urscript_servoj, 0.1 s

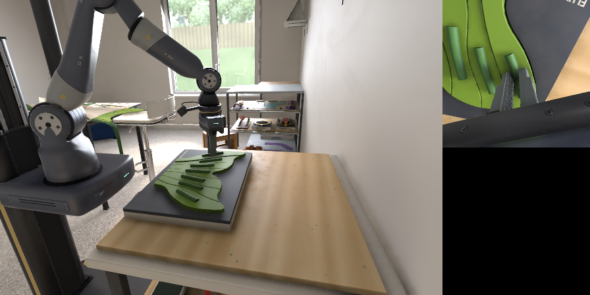R joints -21 35 93 0 53 168, 463 152 60, -1 -1 -100, -55 84 0, 12. Torso joints 442. Base. Camera 678 -548 348, -24 90 -35, 97 24 -4
servoj([-0.3609, 0.6085, 1.6191, -0.0036, 0.9201, 2.9234])
rq_move(228)
set_torso([0.442])
set_base([0.000, 0.000, 0.0000])

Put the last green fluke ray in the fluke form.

servoj([-0.3619, 0.6094, 1.6241, -0.0025, 0.9101, 2.9237])
rq_move(255)
set_base([0.000, 0.000, 0.0001])
